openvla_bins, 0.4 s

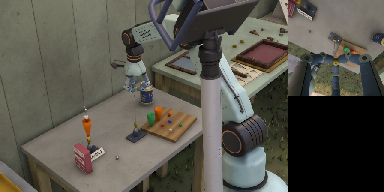R -37 -25 1712, 2 85 53, 66 -41 63, 12, tips 0 -14 132, 12 7 133, -12 6 132. Base. Camera 1119, -2 -85 -52

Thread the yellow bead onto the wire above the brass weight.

125 130 125 128 128 128 0 128 128 128 128 128 128 128 128 128 128 128 128
